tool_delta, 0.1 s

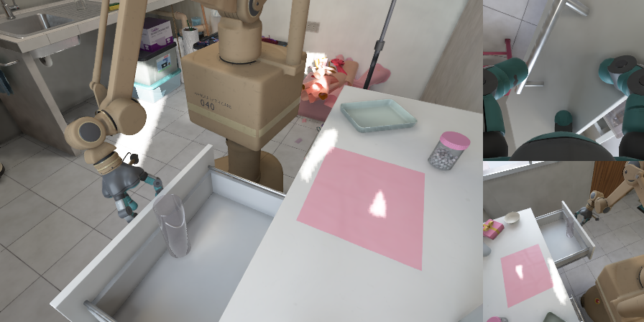R -260 553 449, 44 87 -24, 77 -50 -41, 76, tips 0 -49 120, 42 24 119, -42 24 119. Camera 1280, 0 67 75, 100 0 0

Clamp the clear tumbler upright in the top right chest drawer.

R499529517500500500501t500500500i501501500m500500500
